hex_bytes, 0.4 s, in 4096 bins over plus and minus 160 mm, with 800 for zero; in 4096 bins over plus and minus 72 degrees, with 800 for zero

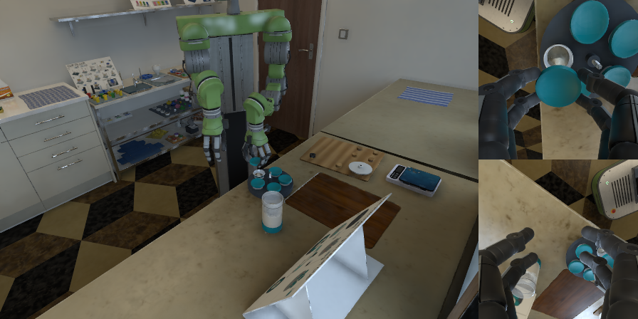R -108 525 874, 0 100 1, 16 -1 99, 57, tips 18 -37 146, 18 36 147, -18 36 147, -18 -36 147. L 44 647 1001, 0 100 -1, 72 0 -69, 42, tips 19 29 146, 18 -29 146, -18 -30 146, -18 30 146. Base. Camera 759, -2 54 84, 100 5 0

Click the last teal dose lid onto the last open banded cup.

8008008008008008008C980080080080080080080080080080080080082D80288A800800800CB57FC7677C58008CC79B8008D479A80073A7A2800800800
